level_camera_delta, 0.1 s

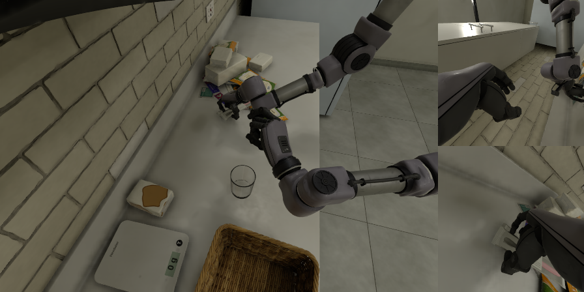R 33 669 725, -2 100 2, -63 -2 78, 23, tips 15 21 109, 23 72 109, 5 44 66, -12 41 59, -27 39 53. L 83 431 416, -62 36 70, -18 80 -57, 39, tips 15 -20 125, 23 -74 125, 5 -73 125, -11 -40 66, -27 -37 60. Base. Camera 1587, -1 77 63, 100 2 0

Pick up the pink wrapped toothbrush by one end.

R490486491500500500485t500503499i500497499m500500500r500501500l500500499 L500500500500500500499t500500500i500501500m500500500r500500500l500500500 B500500500
